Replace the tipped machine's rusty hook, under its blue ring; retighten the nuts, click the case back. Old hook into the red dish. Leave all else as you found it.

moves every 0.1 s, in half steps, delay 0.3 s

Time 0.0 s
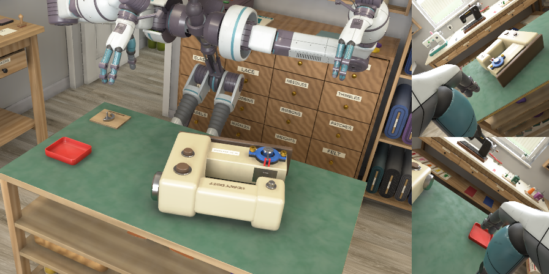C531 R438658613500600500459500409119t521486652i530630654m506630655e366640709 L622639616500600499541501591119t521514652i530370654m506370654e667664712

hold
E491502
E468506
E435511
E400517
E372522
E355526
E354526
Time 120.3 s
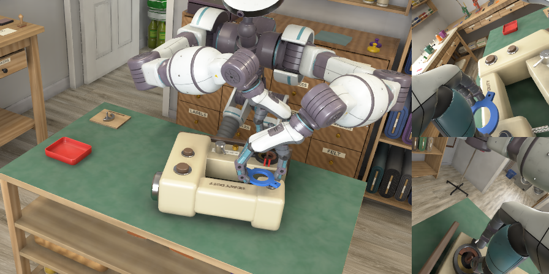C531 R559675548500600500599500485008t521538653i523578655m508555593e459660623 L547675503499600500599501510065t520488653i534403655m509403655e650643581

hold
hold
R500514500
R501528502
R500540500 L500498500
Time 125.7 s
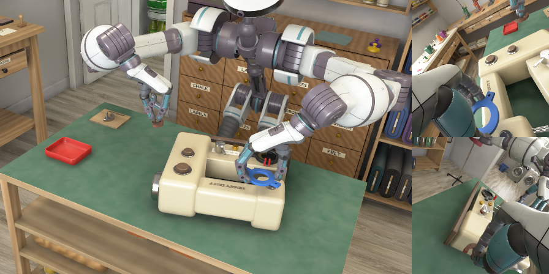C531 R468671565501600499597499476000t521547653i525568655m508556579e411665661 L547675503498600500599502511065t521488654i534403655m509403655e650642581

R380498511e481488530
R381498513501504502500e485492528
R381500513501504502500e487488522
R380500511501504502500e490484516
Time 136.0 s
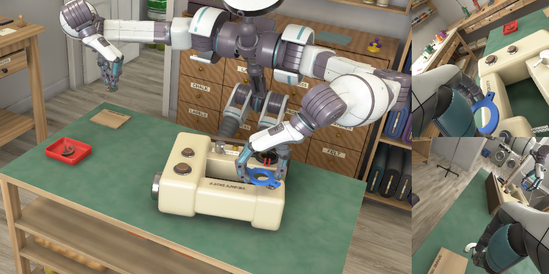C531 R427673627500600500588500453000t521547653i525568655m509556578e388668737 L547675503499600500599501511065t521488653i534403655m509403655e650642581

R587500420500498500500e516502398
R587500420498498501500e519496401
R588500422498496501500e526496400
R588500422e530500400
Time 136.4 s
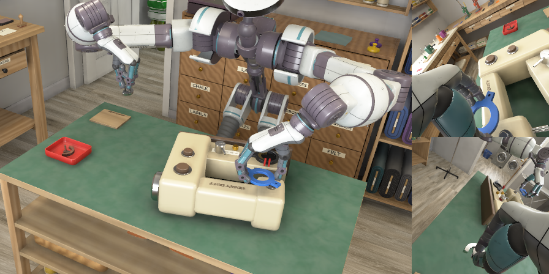C531 R443670612500600501589500454000t521547653i525568655m509556578e389669716 L547675503499600500599501511065t521488653i534403655m509403655e650642581

R587500420497496499500e534498402
R587500420e538496402
R587498420497496499500e543494404
R588500422e550494403
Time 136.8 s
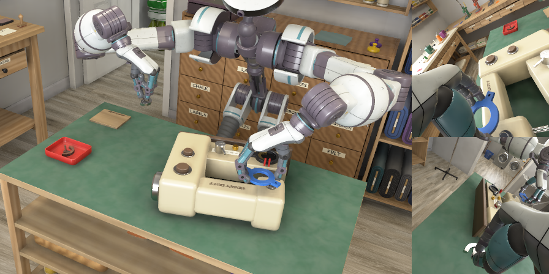C531 R461670596499600501590501456000t521547653i525568655m509556578e394668695 L547675503499600500599502510065t521488653i534403655m509403655e650642581

R588500422497498499500e553492406
R589502424498498501500e557490409
R593500426497496499500e557488418
R596500433
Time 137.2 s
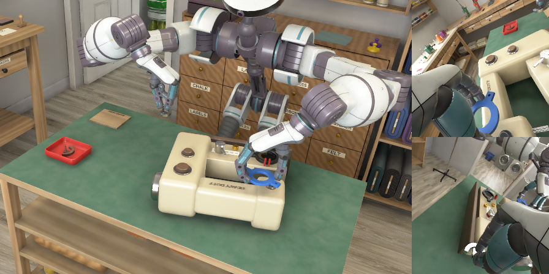C531 R479670580500600501591501459000t521547653i525568655m509556578e402667675 L547675503499600500599501511065t521488653i534403655m509403655e650642581

R601498442497498499500
R605500451498498501500
R611502458498496501500e565486434
R612502464e565484438
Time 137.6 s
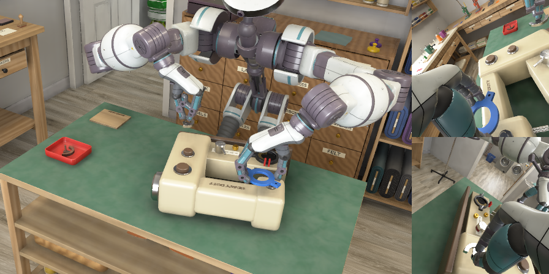C531 R497670566500600500592500461000t521547653i525568655m509556578e414664658 L547675503499600500599501511065t521488653i534403655m509403655e650642581

R613500472497496499500e565484443
R615498475e567490446
R615498475e573488445
R615502475499498498500e575490449
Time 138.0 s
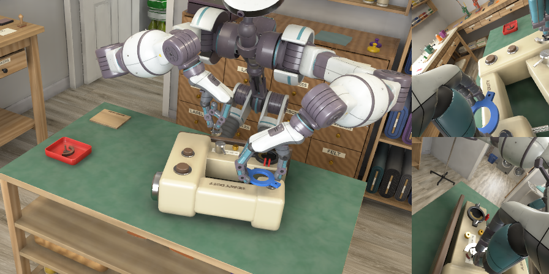C531 R519670557499600501593501462000t521547653i525568655m509556578e427662643 L547675503499600500599501511065t521488653i534403655m509403655e650643581

R614508476499496498500e577492452
R606516475e571498459
R585526482e558506468
R559538488e536518482
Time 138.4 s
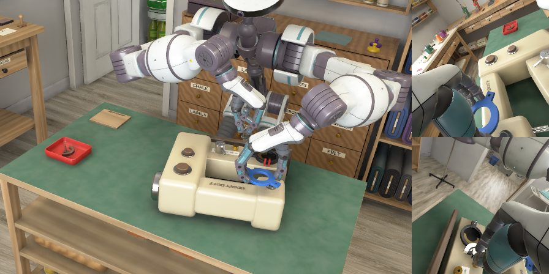C531 R543670552500600501593501464000t521547653i525568655m509556578e442659632 L547675503499600500599501510065t521488653i534403655m509403655e650643581

R528540493e514522493
R507538496e498524501
R498526501e493518504
Re495510503
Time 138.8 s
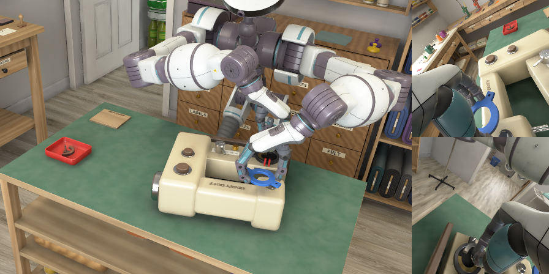C531 R559676548500600501594501465000t521547653i525568655m509556578e455660625 L547675503498600500599502511065t521488653i534403655m509403655e650642581

R501502502
hold
R500500500
hold
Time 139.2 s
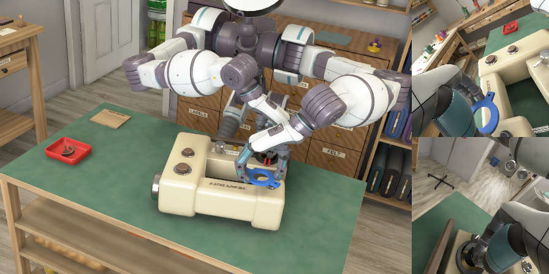C531 R559680548500600500594500465000t521547653i525568655m509556578e454663625 L547675503499600500599502510065t521488653i534403655m509403655e650642581

hold
hold
R500502500498496496500
R500502500497494495500
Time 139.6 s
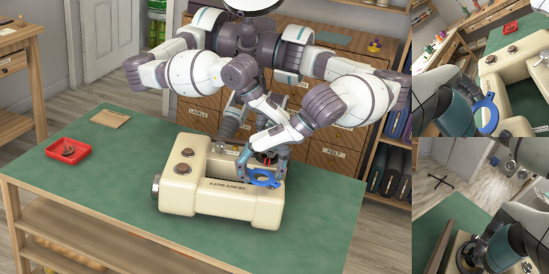C531 R559680548500600500594500465000t521547653i525568655m509556578e454663625 L547675503499600500599502511065t521488653i534403655m509403655e650643581

R500504500498492492500
R500504500498494492500
R500508500499496494500
R500508500
R500508500
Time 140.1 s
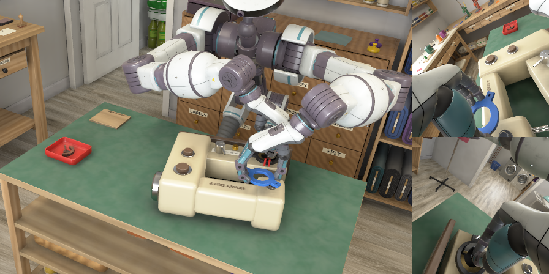C531 R559681548503600499595497469000t521547653i525568655m509556578e454665626 L547675503498600500599502511065t521488653i534403655m509403655e650643581

R500510500
R501510502
R501510502
hold
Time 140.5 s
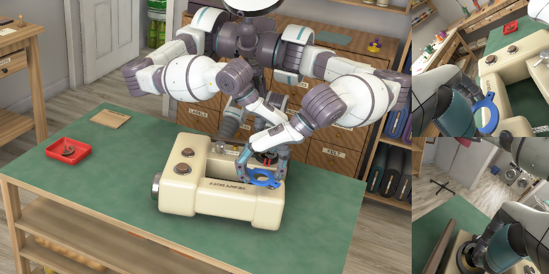C531 R559683548506600498595494470000t521547653i525568655m509556578e453668626 L547675503498600500599502511065t521488653i534403655m509403655e650643581

hold
R500500500
hold
hold
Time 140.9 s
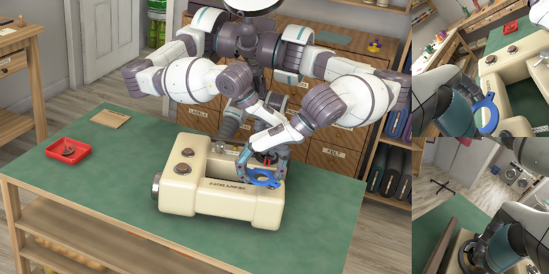C531 R559685548506600498595494470000t521547653i525568655m509556578e453669626 L547675503498600500599502511065t521488653i534403655m509403655e650643581

Rt501504499i501495499
Rt500501500i500499500
Rt500499500i500501500
hold
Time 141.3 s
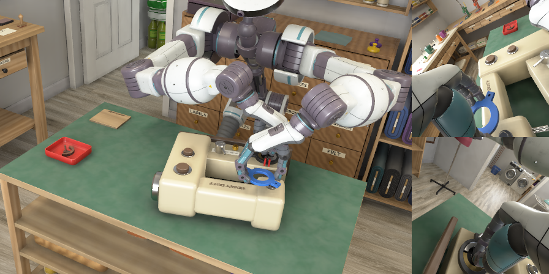C531 R559685548506600498595494470000t521547653i525568655m509556578e453669626 L547675503498600500599502511065t521488653i534403655m509403655e650643581

Rt500499500i500501500
Rt500499500i500501500
Rt500495500i499506500m500500501
Rt500494500i499507500m500500502
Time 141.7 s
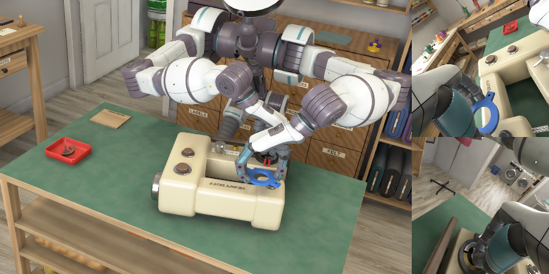C531 R559685548506600498595494470000t521545653i524569655m509556578e453669626 L547675503498600500599502511065t521488653i534403655m509403655e650643581

Rm500499509
Rt501499500m500499506
Rm500499509
Rm500500506
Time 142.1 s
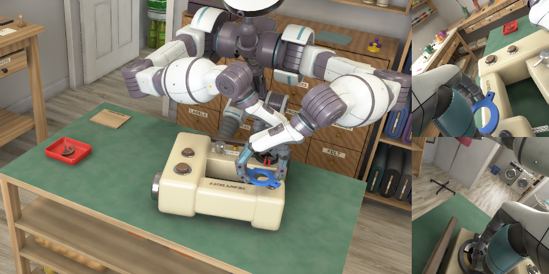C531 R559685548506600498595494470005t521540653i524575655m509556580e453669626 L547675503498600500599502511065t521488653i534403655m509403655e650643581

R500490500m500500506
R500472500
R495448503500502500500m500500502e499466498
R486430507500506500500e490454503
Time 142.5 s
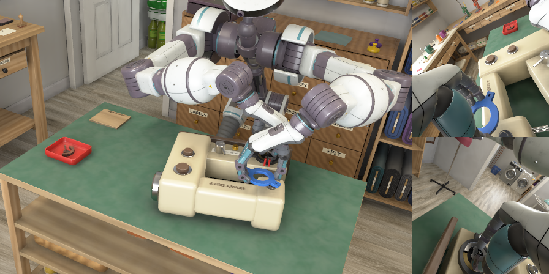C531 R559685548506600498595494470005t522540653i524577655m509554590e453669626 L547675503498600500599502511065t521488653i534403655m509403655e650643581

R465428515501510502500e471454514
R442438527501516502500e449464528
R418456537501520502500e426478544
R399474544501524502500e412490556 L498498501
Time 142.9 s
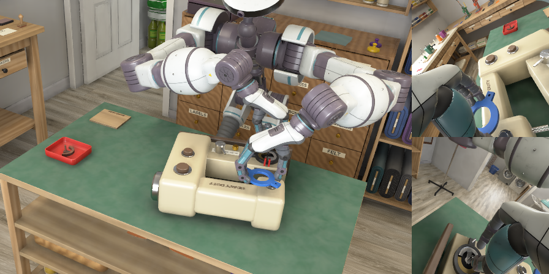C531 R557674549506600498594494468005t522540653i524577655m509554593e453664626 L547675503498600500599502511065t521488653i534403655m509403655e650643581

R392490548501524502500e405498566 L501498511
R390498549501524502500e406500572 L506500526500496500500
R391498551502522504500 L514498549500488500500
R392500552504524503500 L520496575500476500500
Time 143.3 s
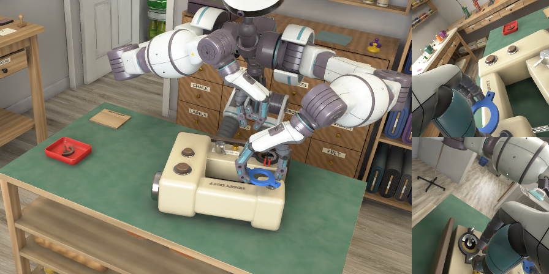C531 R540666557504600498589495454005t522540653i524577655m509554593e440658634 L547675503498600500599502510065t521488653i534403655m509403655e650642581

R393500550504524503500 L525496597500468500500e591496552
R390498549504524503500e428498583 L528496609501462502500e595492564
R390498549504524503500e431496586 L528498613501462502500e590494562
R391500550504524503500e435496589 L526500614501460502500e582500560
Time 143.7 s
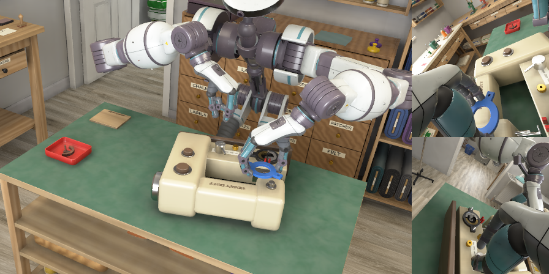C531 R519666567503600498580497440005t522540653i524577655m509554593e421659649 L550675514499600499598501522065t521488653i534403655m509403655e659643585

R395502549504522503500e441500588 L525506606502464499500e566506552
R396500546504522503500e448500587 L522514592502468499500e554508545
R412498538503518501500e459500574 L517522565502476499500
R437500527501510502500 L510526538
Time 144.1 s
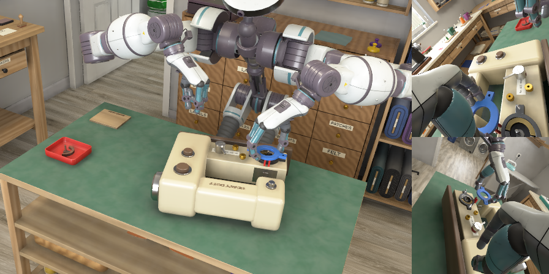C531 R497666577501600499569498428005t522540653i524577655m509554593e407659667 L555675537498600498588502547065t521488653i534403655m509403655e678642597

R462500514 L503522514503496501500
R482502505 L502514504
R494502501 L502506499
hold
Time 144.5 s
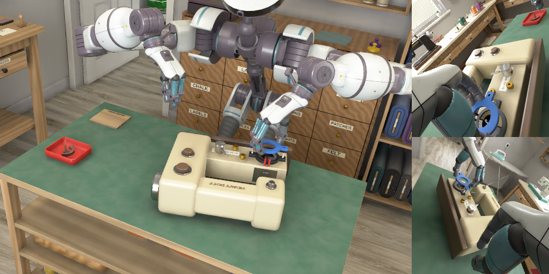C531 R481666584500600499561499421005t522540653i524577655m509554593e399660682 L558679549499600498581502559065t521488653i534403655m509403655e686644604

hold
hold
hold
L500500500
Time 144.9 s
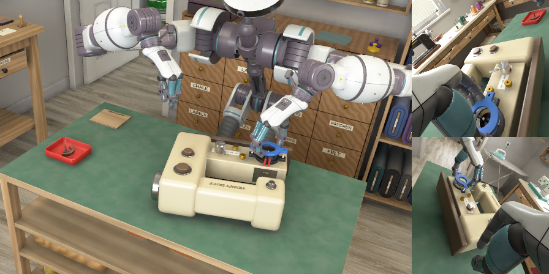C531 R479666584500600500561500421005t522540653i524577655m509554593e398660684 L558681549498600499581502559065t521488653i534403655m509403655e687644604

L501502502501500502500
L501506502502500504500
L503510501
L502510499
L500510500
L498512501
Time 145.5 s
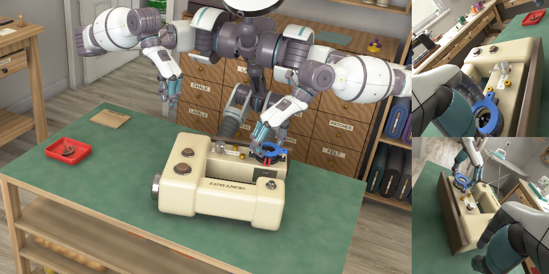C531 R479666584500600500561500421005t522540653i524577655m509554593e398660684 L558682549497600500581502559065t521488653i534403655m509403655e687645605

L498512501
L500512500
L500510500
hold
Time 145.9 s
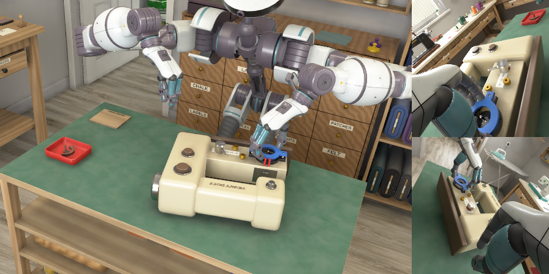C531 R479666584500600500561500421005t522540653i524577655m509554593e398660684 L559684549497600500581503559065t521488653i534403655m509403655e687646605

hold
L501500502
hold
hold
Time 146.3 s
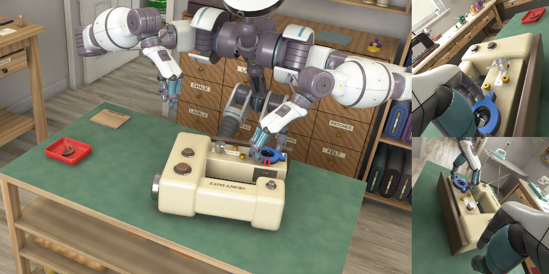C531 R479666584500600500561500421005t522540653i524577655m509554593e398660684 L558686549497600500581503559065t521488653i534403655m509403655e688647605

L500502500t500494500i499503499m501503499
Lt500501500i500501500m500501500
Li500499500m500499500
hold
Lt500501500i500499500m500499500
L500500500i500499500m500499500
Lt500505500i500494500m500495500
Lt500506500i500489500m500489500
Lt500504500i500492500
Lt501500500m500495500
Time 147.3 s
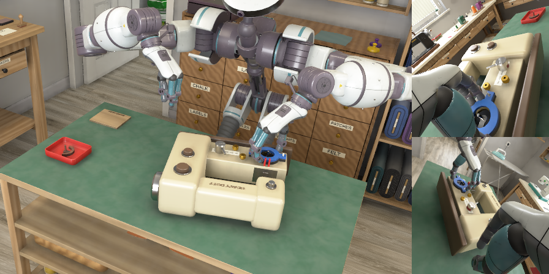C531 R479666584500600500561500421005t522540653i524577655m509554593e398660684 L559686549497600500581503559069t521490653i534401655m509401655e688647605

L500492500t500498500
L500478500m500501500
L500466500t500498500
L500462500
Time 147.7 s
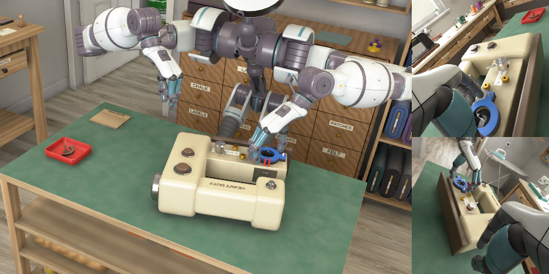C531 R479666584500600500561500421005t522540653i524577655m509554593e398660684 L559686549497600500581503559084t521495653i534391655m509390655e688647605

L500470500
Le498488501
hold
L500500500
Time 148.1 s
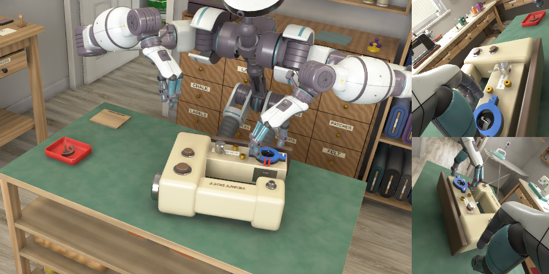C531 R479666584500600500561500421005t522540653i524577655m509554593e398660684 L559681549496600500581503559081t522493653i534391655m509391655e687645605

hold
L500498500t500498500m500502500
L496494500500494500500t500495500i500504500m500505500
L490490498500488500500t500492500i500507500m500508500
L481488498499478498500t500490500i500510500m500510500
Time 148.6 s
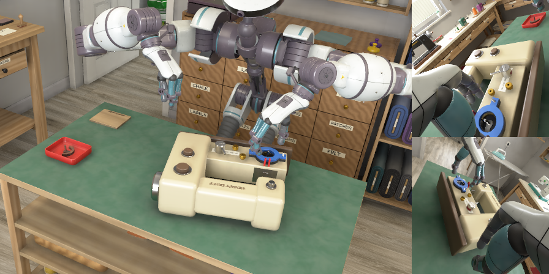C531 R479666584500600500561500421005t522540653i524577655m509554593e398660684 L559679549497600500581503559081t522492653i534391655m509391655e687644605

L472490498499468498500t500489500i500511500m500511500
L463492498497458499500t500490500i500511500m500511500e464490469
L458496497497452499500t500491500i500511500m500511500
L452500497499446498500t500491500i500511500m500511500
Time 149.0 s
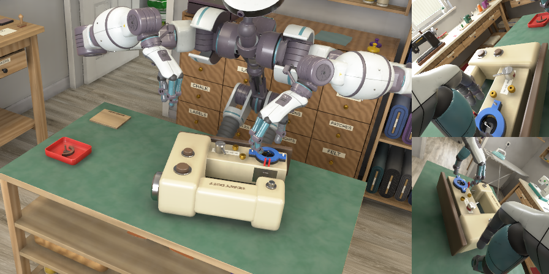C531 R479666584500600500561500421005t522540653i524577655m509554593e398660684 L557677549497600500576502565066t522485653i534398655m509399655e685643604

L449502497499442498500t500491500i500506500m500505500
L453506497498446496500t500501500m500501500
L463510498498456496500t500498499i499504499m500503499
L475514499499468498500t499500500i500503500m500502500e450474476
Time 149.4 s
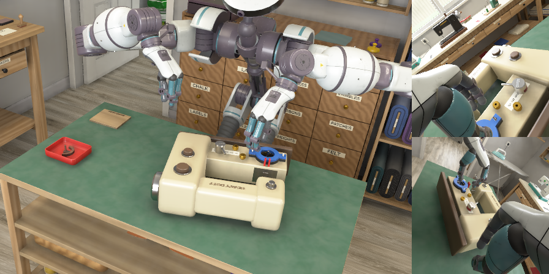C531 R479666584500600500561500421005t522540653i524577655m509554593e398660684 L549676548497600499551502586040t522473653i534412655m509413655e676639596

L484516499499476498500t500496500m500502500e461486481
L491516500499486498500t500501500e478494488
R500498500 L496518500t500496499i500503499m500503499
L499512498t500499500i500500499m500501500
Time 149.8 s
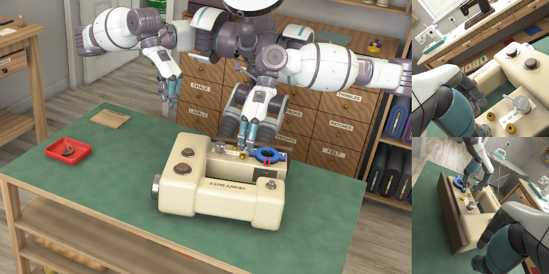C531 R479666584500600500561500421005t522540653i524577655m509554593e398660684 L541678548499600498522502598032t522470653i533417655m509417654e663634589

Lt500498500i500501500
L500502500t500496500i499501500m500501500
Lt500491498i499504499m500504498
Lt499500500i500499500m500499500
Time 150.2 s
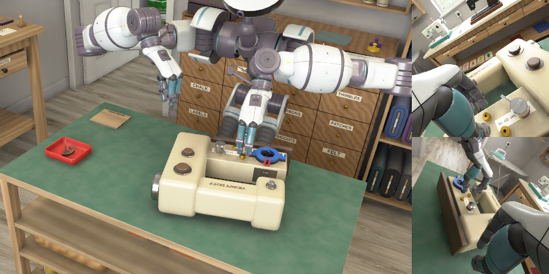C531 R479666584500600500561500421005t522540653i524577655m509554593e398660684 L540681547500600498516502599028t522467653i534419654m509419654e660634587

L500500500500498500500t500503501
hold
hold
hold
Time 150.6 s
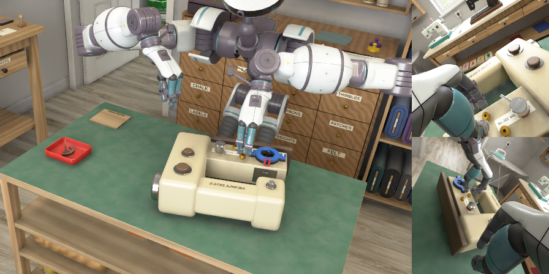C531 R479666584500600500561500421005t522540653i524577655m509554593e398660684 L540681547500600498516502599021t522462652i533421654m509421653e660634587

L497510495
L495522489
L495528489
L497526495
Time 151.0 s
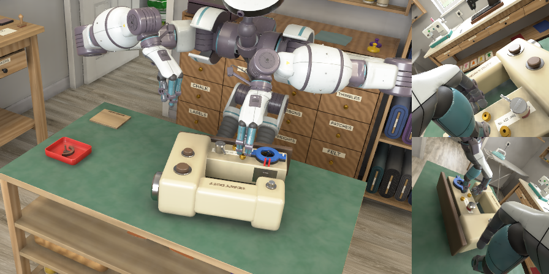C531 R479666584500600500561500421005t522540653i524577655m509554593e398660684 L540681547500600498515502599028t521467653i534418654m509418654e660634587

hold
hold
L500500500
hold
